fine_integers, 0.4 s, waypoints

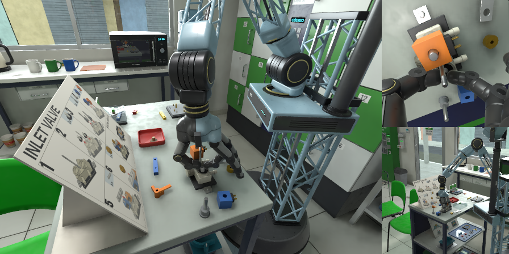R 418 420 52, -13 -1 -99, -99 2 13, 4, tips 0 -16 158, 30 100 173, 0 12 160, -30 101 173. Camera 446 834 427, 2 -86 -50, -100 -4 2
41786,41969,5223,21311,-21701,-1345,449,0,-1556,15785,3034,10023,17341,0,1223,16001,-3034,10061,17316

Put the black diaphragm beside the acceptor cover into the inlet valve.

41527,42065,4920,21884,-22307,-131,0,0,-1267,15661,3034,9995,17340,0,805,15755,-3034,10029,17332
